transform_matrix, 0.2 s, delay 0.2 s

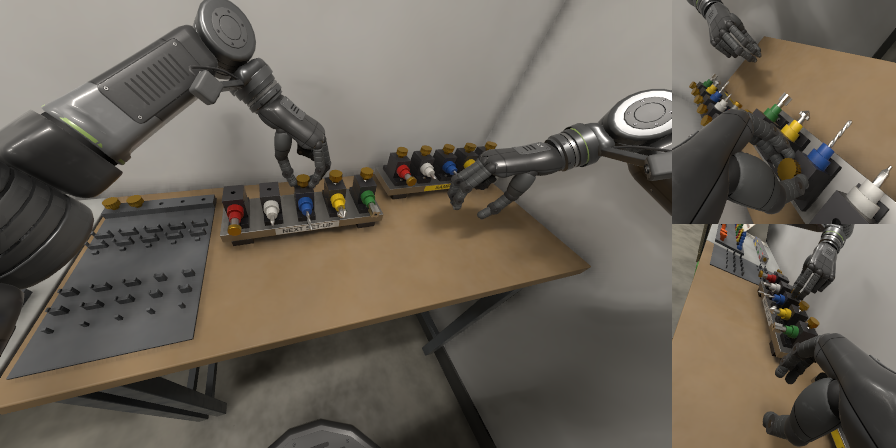R 457 -366 96, 0 28 -96, 44 86 25, 40, tips 15 19 125, 23 74 125, 6 75 125, -10 40 66, -21 39 60. L 580 -70 107, 0 -1 -100, 34 94 0, 19, tips 24 -30 124, 23 -65 126, 6 -62 125, -10 -40 57, -22 -40 52. Base. Head -15 31. Camera 220 -26 361, 66 -22 -72, -24 -97 7
right matrix: -0.897 0.443 0.002 0.457 0.426 0.862 0.275 -0.366 0.120 0.248 -0.961 0.096; gripper: 0.040; thumb: 0.015 0.019 0.125; index: 0.023 0.074 0.125; middle: 0.006 0.075 0.125; ring: -0.010 0.040 0.066; little: -0.021 0.039 0.060
left matrix: -0.942 0.335 0.000 0.580 0.335 0.942 -0.005 -0.070 -0.002 -0.005 -1.000 0.107; gripper: 0.019; thumb: 0.024 -0.030 0.124; index: 0.023 -0.065 0.126; middle: 0.006 -0.062 0.125; ring: -0.010 -0.040 0.057; little: -0.022 -0.040 0.052
base: 0.000 0.000 0.000
head: -0.256 0.539

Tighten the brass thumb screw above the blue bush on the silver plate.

right matrix: -0.897 0.443 0.002 0.457 0.426 0.862 0.275 -0.366 0.120 0.248 -0.961 0.097; index: 0.024 0.074 0.125; ring: -0.009 0.040 0.066; little: -0.021 0.039 0.059
left matrix: -0.945 0.327 0.000 0.580 0.327 0.945 -0.004 -0.068 -0.001 -0.004 -1.000 0.108; gripper: 0.032; thumb: 0.019 -0.022 0.124; index: 0.023 -0.071 0.126; middle: 0.006 -0.072 0.125; ring: -0.010 -0.040 0.059; little: -0.021 -0.039 0.056
